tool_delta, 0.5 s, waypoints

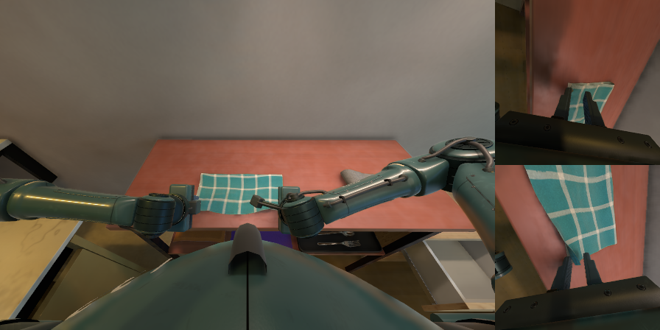R 106 459 257, 2 82 57, 2 -57 82, 23. L -165 457 261, 2 82 57, 2 -57 82, 23. Base. Head 0 47. Camera 1267, 0 73 68, 100 0 0

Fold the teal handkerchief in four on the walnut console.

R499487469531500501504 L499487470531501500504 B500500500
